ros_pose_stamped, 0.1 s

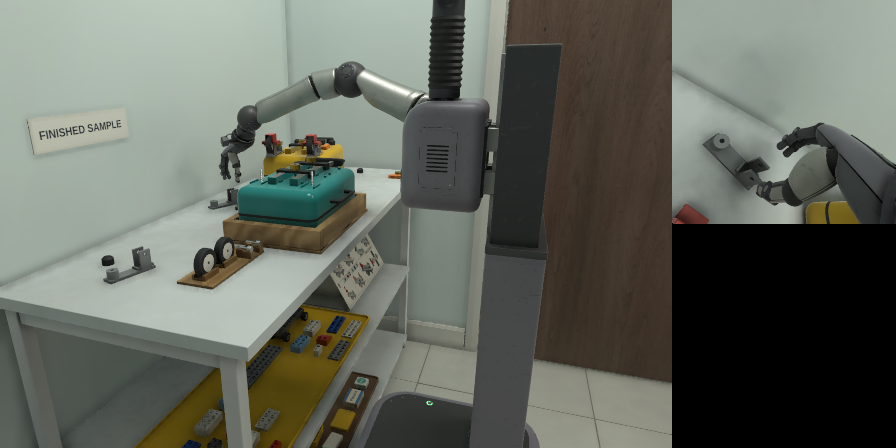R 685 -207 841, 0 0 -100, 89 -45 0, 46, tips 13 10 105, 20 68 105, 5 68 105, -9 34 55. Base. Camera -92 1019 1153, 33 -89 -31, -94 -34 -1
pose: {position: {x: 0.6848, y: -0.2074, z: 0.8411}, orientation: {x: -0.852, y: -0.524, z: -0.001, w: 0.000}}
gripper: {position: 0.0455}
thumb: {thumb_x: 0.0128, thumb_y: 0.0101, thumb_z: 0.1047}
index: {index_x: 0.0203, index_y: 0.0681, index_z: 0.1051}
middle: {middle_x: 0.0052, middle_y: 0.0684, middle_z: 0.1051}
ring: {ring_x: -0.0086, ring_y: 0.0338, ring_z: 0.0550}
base: {forward: 0.0000, left: 0.0000, turn_left: 0.000}

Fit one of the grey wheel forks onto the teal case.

pose: {position: {x: 0.6847, y: -0.2074, z: 0.8367}, orientation: {x: -0.852, y: -0.524, z: -0.001, w: 0.000}}
gripper: {position: 0.0458}
thumb: {thumb_x: 0.0130, thumb_y: 0.0104, thumb_z: 0.1047}
index: {index_x: 0.0203, index_y: 0.0683, index_z: 0.1052}
ring: {ring_x: -0.0086, ring_y: 0.0341, ring_z: 0.0547}
base: {forward: -0.0002, left: -0.0001, turn_left: 0.000}
